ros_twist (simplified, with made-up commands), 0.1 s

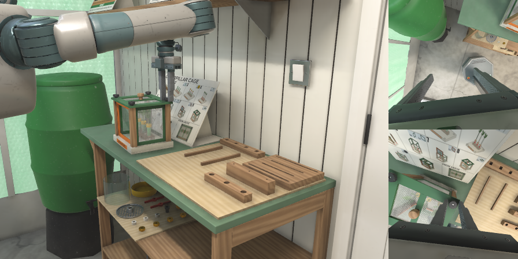R 640 -206 211, 0 0 -100, -20 -98 0, 35. L 397 420 339, 0 0 -100, 0 -100 0, 128. Base. Camera -484 -1012 456, 83 50 -26, 52 -86 0

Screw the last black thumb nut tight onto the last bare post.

right_twist: {linear: {x: 0.000, y: 0.000, z: 0.000}, angular: {x: 0.00, y: 0.00, z: 0.00}}
right_gripper: {position: 0.000}
left_twist: {linear: {x: 0.000, y: 0.000, z: 0.000}, angular: {x: 0.00, y: 0.00, z: 0.00}}
left_gripper: {position: 0.128}
cmd_vel: {linear: {x: 0.000, y: 0.000}, angular: {z: 0.00}}
